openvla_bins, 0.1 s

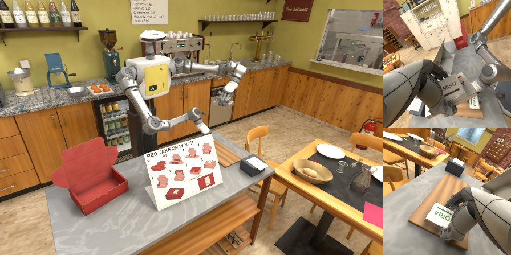R 122 97 1662, 14 80 58, 58 41 -71, 52, tips 13 17 134, 25 85 135, 7 85 135, -11 85 131. L 217 -179 1510, -21 80 56, 49 -41 77, 68, tips 12 -8 134, 25 -92 136, 7 -92 135, -11 -92 131. Base. Camera 1723, 3 -87 -49

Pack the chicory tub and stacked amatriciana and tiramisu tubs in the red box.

128 116 120 128 126 127 91 128 128 128 128 128 128 128 128 128 128 128 128 128 128 128 128 128 128 129 128 128 128 128 128 128 128 128 128 128 128 128 128 128 128
